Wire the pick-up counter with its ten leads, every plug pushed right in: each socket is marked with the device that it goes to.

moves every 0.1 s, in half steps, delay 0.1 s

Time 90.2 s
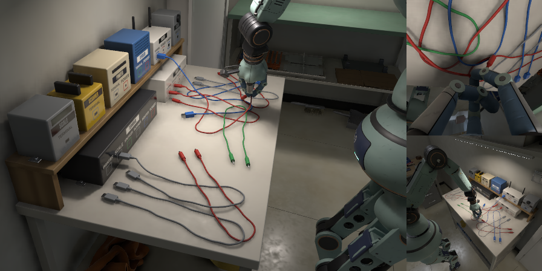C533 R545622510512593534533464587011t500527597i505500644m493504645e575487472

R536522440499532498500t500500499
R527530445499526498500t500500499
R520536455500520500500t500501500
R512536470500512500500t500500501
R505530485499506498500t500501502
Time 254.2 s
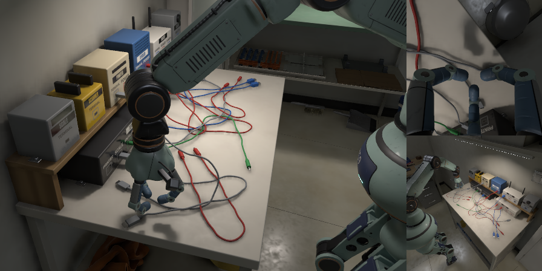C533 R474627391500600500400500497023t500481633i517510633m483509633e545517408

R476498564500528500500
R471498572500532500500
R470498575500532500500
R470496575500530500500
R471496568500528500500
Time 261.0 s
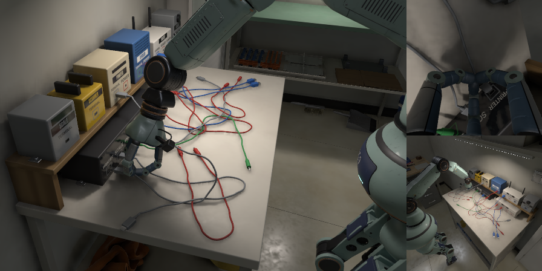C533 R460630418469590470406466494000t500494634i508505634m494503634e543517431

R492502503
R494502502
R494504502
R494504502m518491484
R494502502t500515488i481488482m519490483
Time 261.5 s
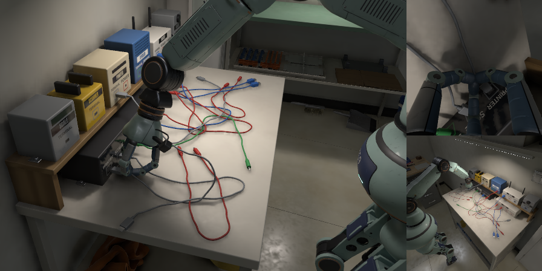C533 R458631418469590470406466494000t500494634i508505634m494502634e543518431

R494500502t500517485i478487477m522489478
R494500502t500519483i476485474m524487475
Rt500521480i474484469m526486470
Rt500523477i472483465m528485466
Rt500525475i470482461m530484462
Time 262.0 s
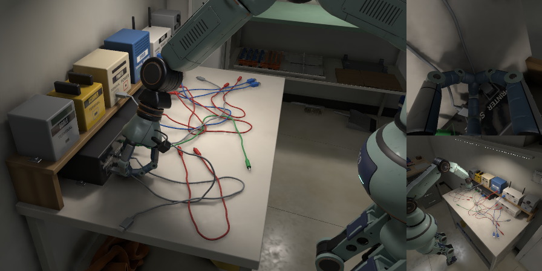C533 R458632419469590470406466494000t500494634i507505634m494502634e543519432

hold
hold
hold
hold
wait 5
R494498500499504498500
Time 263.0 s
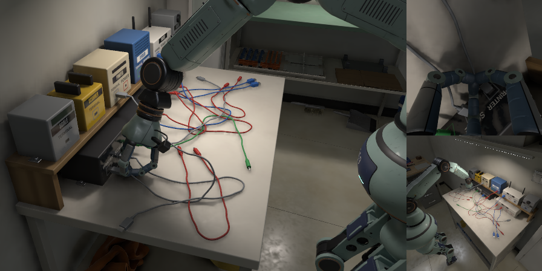C533 R458632419469590470406466494000t500494634i507505634m494502633e543519432

R494498500499508498500
R490498502
R488498502
R484498504500502500500
R483498506
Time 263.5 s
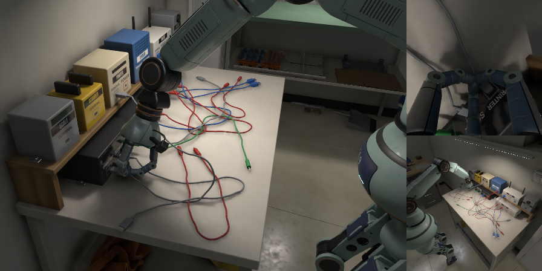C533 R457632418469591471406467497000t500494634i507505634m494502633e542520431

R479498508
R477496506
R473498508i471483462
R469500509m530486463
R476504509
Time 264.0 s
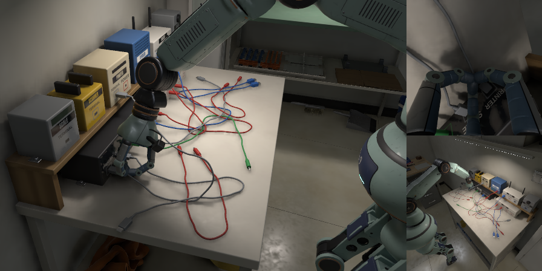C533 R455631419470591471405468497000t500492633i507503634m494500633e542522431

R475506507
R475500507
R477494506
R481496505
R489500504
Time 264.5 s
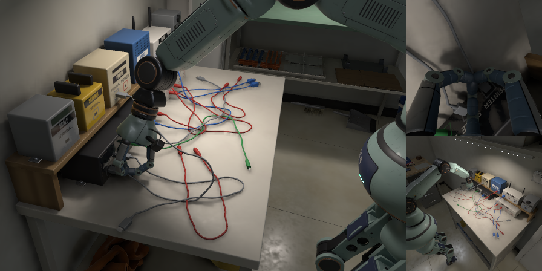C533 R455631419470591471405468497000t500492633i507502634m494499633e542521431

R495502504
R499502503
R499502503
hold
hold
Rt500525476i471484463m529486464
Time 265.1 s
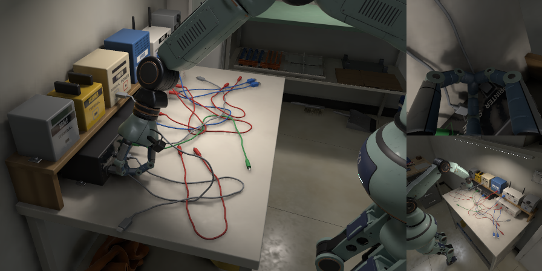C533 R456631419469591471406467498000t500493634i507504634m494501633e542520431

Rt500518483i478487473m522490475
Rt500502494i494497490m505500492
Rt500489499i508505498m491508499
Rt500487500i510506499m488509500
Rt500487502i510507501m488510502
Rt500495501m491507502
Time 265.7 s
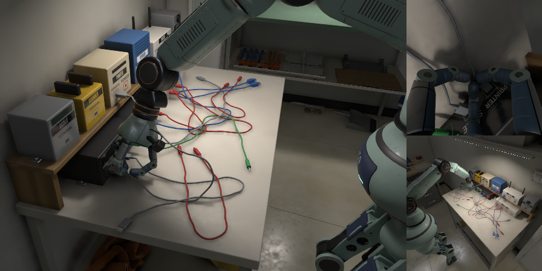C533 R456631419469591471406467498018t500481633i515508632m487506631e542520431

Ri502502501m493507502
Rt500502500i499500500m494506502
Rm495506502
Ri499499500
Rm496506502
hold
R497496503
R503490503m497506501
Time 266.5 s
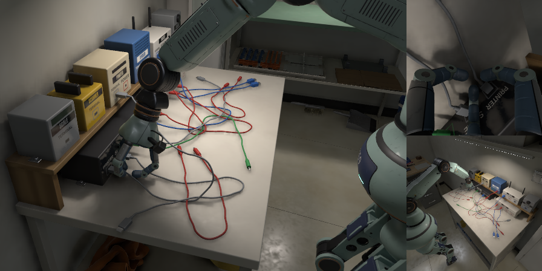C533 R456631418468591472406467499023t500481633i517510633m482510633e542519431

R513482500m498505501
R521468494m500503500
R529454492m502498500
R536444489m503496499
R539444490m503496499
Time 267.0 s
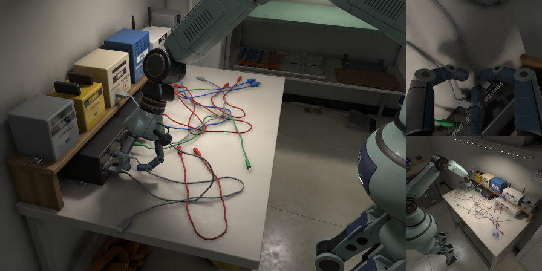C533 R461623417468590472406466498025t500481633i517510633m481513634e548508430

R530458493m502497499
R516474496
R506488498
hold
hold
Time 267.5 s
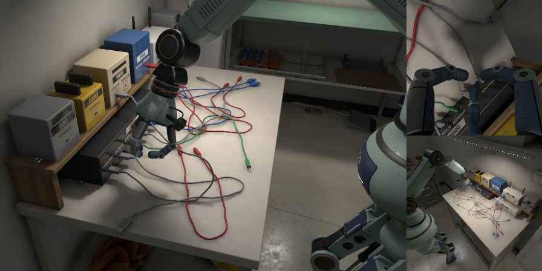C533 R467615416469591471406467498023t500481633i517510633m483510633e552501430

hold
B500501500
B500505500
B500510500
B500516500
B500521500
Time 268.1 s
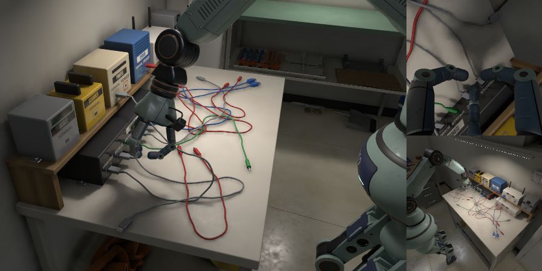C533 R466615413469591471406467498023t500481633i517510633m483510633e550501426

B499524501
B499528501
B500532500
B500534500
B499535501
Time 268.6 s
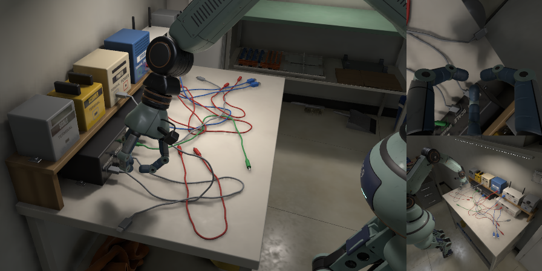C533 R462615398469591471406467498023t500481633i517510633m483510633e546501410

B499536501
B500536500
B500536500
B500534501
B499532501
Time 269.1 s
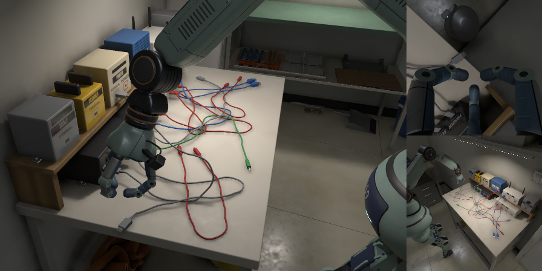C533 R457615379469591471406467498023t500481633i517510633m483510633e541501391

B499528500
B500524500
B500520500
B500516500
B500511500
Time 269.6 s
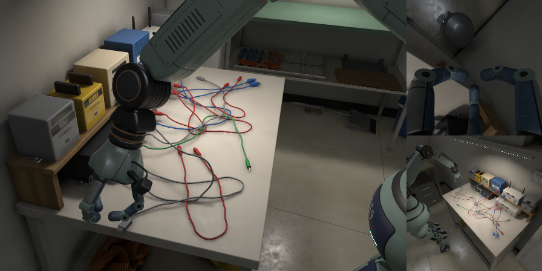C533 R454615365469591471406467498023t500481633i517510633m483510633e538501379

B500505501
hold
hold
hold
hold
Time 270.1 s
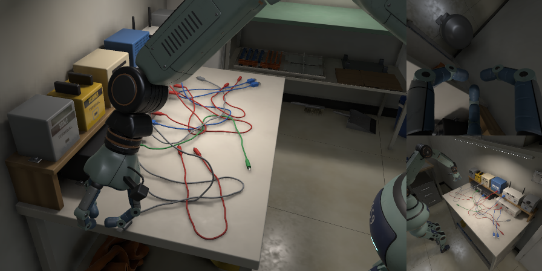C533 R453615364469591471406467497023t500481633i517510633m483510633e538501378

hold
hold
R501500502500498500500
R501500508504490501500
R500502517509480501500
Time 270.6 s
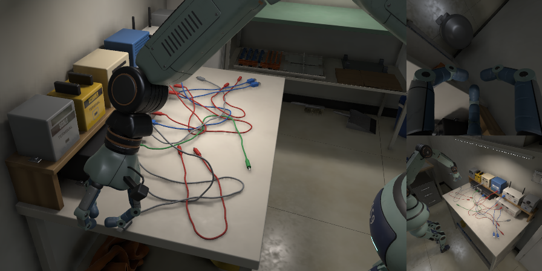C533 R453615364469591471406467496023t500481633i517510633m483510633e538502378

R500504530515462501500
R499506543522444501500
R499506549523436498500
R500506553526436497500
R500508553528436496500
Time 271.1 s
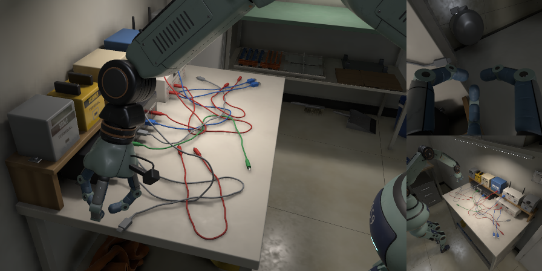C533 R454616374482595476418472450023t500481633i517510633m483510633e535507382

R501506549528438494500
R501508549527440492500
R500512547526444490500
R501524538522458490500
R501536525516470492500
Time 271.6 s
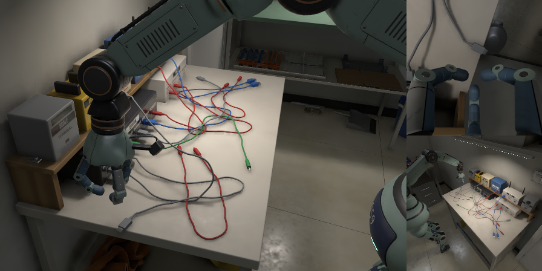C533 R455619388497600495458494409023t500481633i517510633m483510633e531515382

R500536513509484497500
R499528503
R498514501
hold
hold
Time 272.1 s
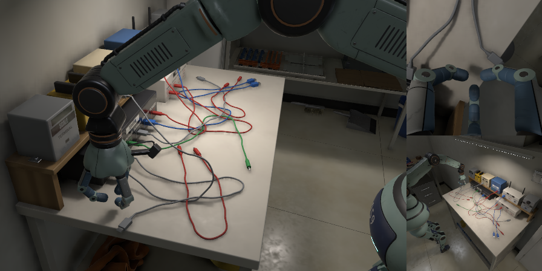C533 R455626391500600500467500406023t500481633i517510633m483510633e529520382

hold
R511508496500502500500t500501499i498499499m502499499
R526518495500504500500t500504498i494497497m506497497
R538526493500506500500t500502499i498499499m502499499
R543534491500506500500t500500501i501500501m499500501
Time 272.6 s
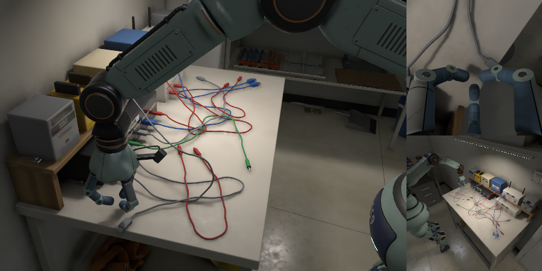C533 R460630390500600500465500407016t500484631i513508631m487508631e530517382

R533536492500504500500m498501502
R516530496
R504524501
R502516499
R500508500
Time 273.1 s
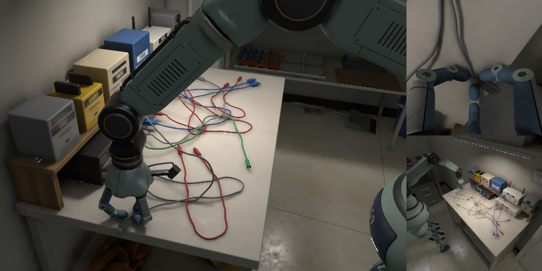C533 R464637389500600500463500407019t500483632i516508632m485509632e530518382

Rt500499500
hold
Ri500501501m499500501
Rt500504501i496499501m504498501
hold
Rt500504501i496498501
Rt500504500i496498500m504498500
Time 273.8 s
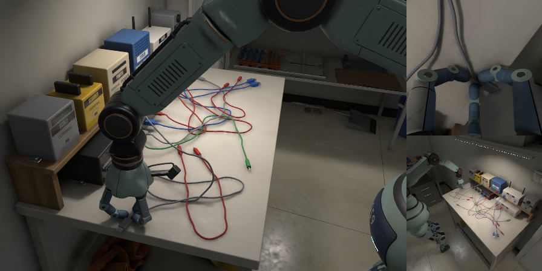C533 R464637389500600500463500407012t500486632i512507632m488507632e530518382

Rt500504500i496498500m504498500
Rt500504500i496498500m504498500
Rt500504501i497498501m504498501
Rt500504500i496497500m499500500
Rt500500499i500499500m501500500
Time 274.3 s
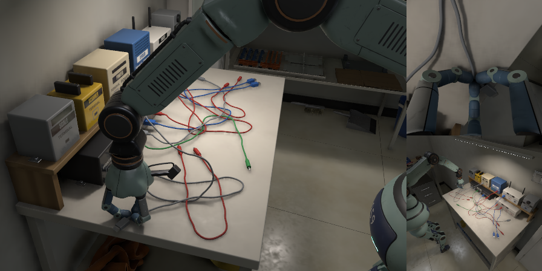C533 R464637389500600500463500407005t500490633i509506633m492505633e530518382

Rt500506496i493495494m508495494
Rt500510493i487491489m515492489
Rt500514490i483489485m518490485
hold
Rt500513491
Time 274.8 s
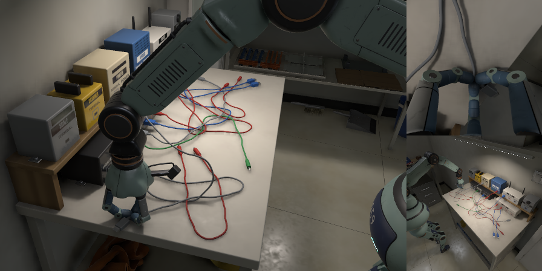C533 R464637389500600500463500407002t500491632i507506632m493503631e530518382

hold
hold
hold
hold
hold
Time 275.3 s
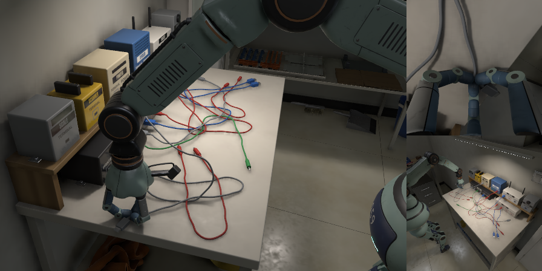C533 R464637389500600500463500407002t500491632i507506632m492503631e530518382

R500502500
R501498502
R505492509
R509482520
R512470532
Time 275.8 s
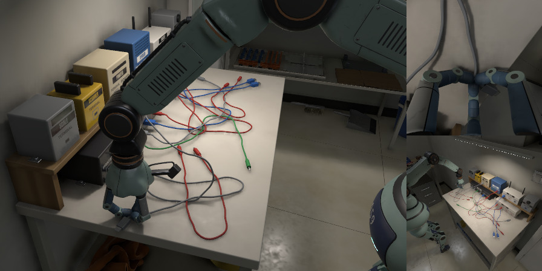C533 R465636390500600500463500407002t500491632i507505632m492503632e531516383

R512464534
R508476523
Rt500511492i486491488m515493488
Rt500508495i491493493m511495493
R500500500t500506496i493495495m509497495
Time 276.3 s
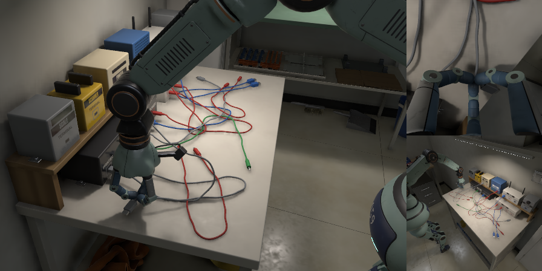C533 R467630396500600500463500407002t500491632i507505632m492503632e533512385

hold
Rm509496494
hold
Ri492494494
R500496500500504500500t500510493i488492490m513494490
R498488501500510500500t500513490i484490485m517492485
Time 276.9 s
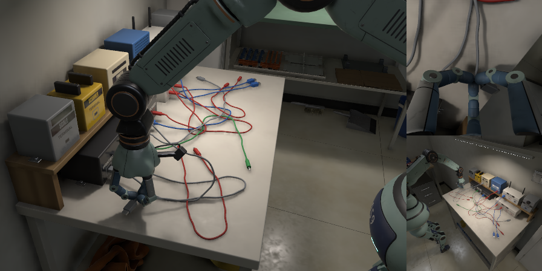C533 R467630396500600500462500408002t500490633i507505632m492503632e533512385

R496476501501522502500t500514489i484489484m518491484
R494464500502540506500t500514489i483489484m519491484
R492458501503556508500t500513491i485490486m517492486
R490456502501564508500t500512491i486490487m516492487
R487456500499568509500t500514489i483489484m519491484
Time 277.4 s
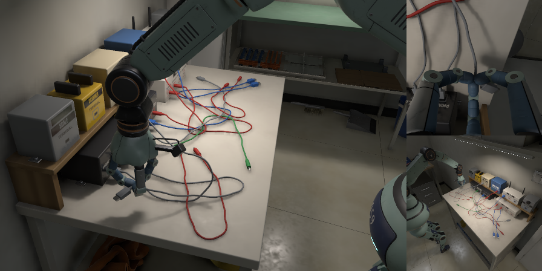C533 R465620396495600502428498430001t500491633i507505632m492503632e536506384

R487454500499568509500t500516487i481487480m522489480
R488456502499570509500t500518484i478486476m524488476
R488454502497570510500t500520482i476485473m526486473
R485456501497566510500t500522480i474484469m528485469
R484462502497560510500t500522479i473483467m529485467
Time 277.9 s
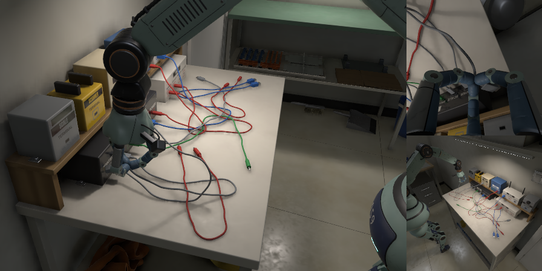C533 R461608397489599506401490488000t500492632i506505632m493503631e540499383

R472472506496548508500t500522479
R459484511498532505500
R450496514499516503500t500521481i475484470m527486470
R447502513t500518485i478486476m524488476
R454504513t500515489i481488482m521490482
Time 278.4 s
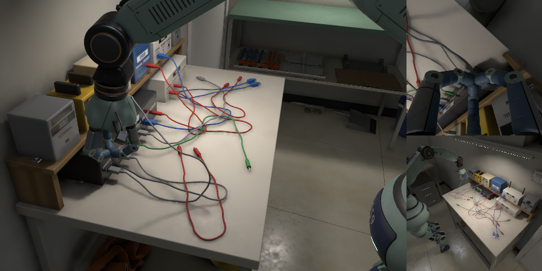C533 R450604400487599507402486514000t500493632i506505632m493502631e536505384

R469504509501500502500t500511492i485490487m517492487
R484502504i486490488m516492488
Ri485490487m517492487
hold
R500500500i485490486m517492486
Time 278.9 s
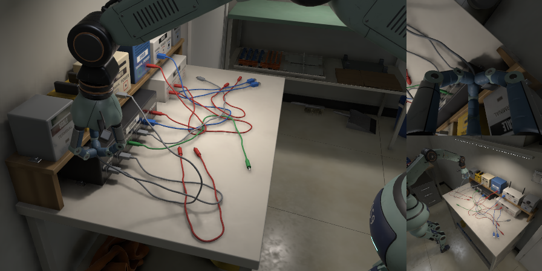C533 R446604401486599507402485514000t500492633i506505633m493503633e534510384

hold
Rt500512491
R498500501503504503500
R495498504509510507500
R495498504512512510500
R495498504512512510500
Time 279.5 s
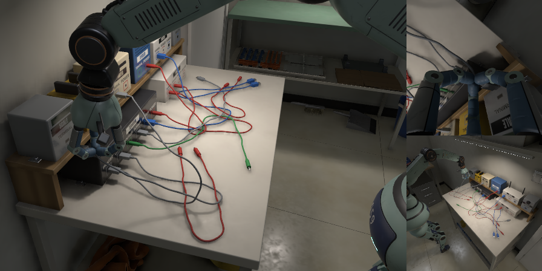C533 R445604402482597514404480519000t500492633i506505633m493503633e535508383

R497498503509508507500
hold
hold
R498498505496498499500
R497494510490496502500
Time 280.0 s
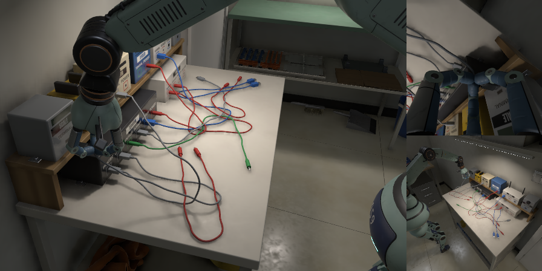C533 R444604402480596517405476521000t500492633i506505633m493503633e535507382

R498492511488496502500
R497494510488496502500
R494498506
R492500507498498501500
R493502505
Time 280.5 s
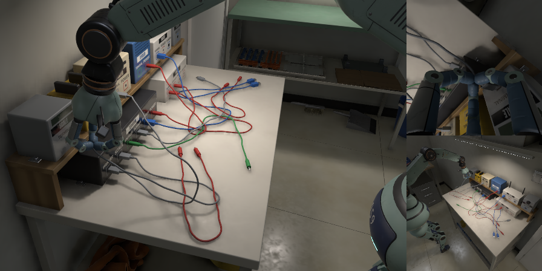C533 R443602405478597509405476520000t500492633i506505633m493503633e535507386

R495504504
R495502504
R494502502
R494502502
R494502502
